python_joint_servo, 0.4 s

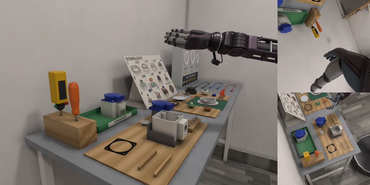R joints 92 60 -81 108 32 -4 -46, 600 -122 330, 94 15 30, -10 98 -17, 81, tips 13 -10 103, 18 89 104, 3 90 105, -11 90 102, -24 88 86. Torso joints 547. Base. Camera 131 372 283, 80 -56 -23, -57 -82 0
arm.servo_j([1.600, 1.044, -1.413, 1.893, 0.551, -0.066, -0.811])
arm.gripper.move(0.081)
arm.move_thumb(0.013, -0.010, 0.103)
arm.move_index(0.018, 0.089, 0.104)
arm.move_middle(0.003, 0.090, 0.105)
arm.move_ring(-0.011, 0.090, 0.102)
arm.move_little(-0.024, 0.088, 0.086)
torso.move(0.547)
base.move(0.000, 0.000, 0.000)

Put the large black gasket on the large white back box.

arm.servo_j([1.537, 0.801, -1.379, 1.760, 1.112, -0.531, -0.226])
